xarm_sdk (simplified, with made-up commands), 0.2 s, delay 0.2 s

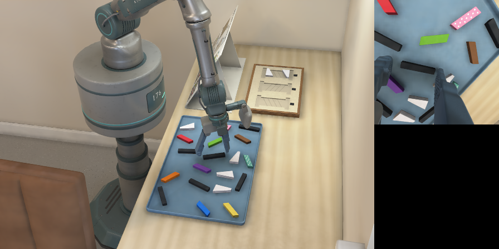R 492 -136 821, 12 9 -99, 84 53 15, 85. Base. Camera 958 -1368 1992, -35 70 -63, 91 41 -5
arm.set_servo_cartesian([492.2, -136.2, 821.4, 171.2, -0.5, 122.3])
arm.set_gripper_position(803)
base.move(0.0, 0.0, 0.0)

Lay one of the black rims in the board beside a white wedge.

arm.set_servo_cartesian([494.9, -136.1, 802.1, 171.2, -0.4, 122.3])
base.move(0.0, 0.2, 0.0)
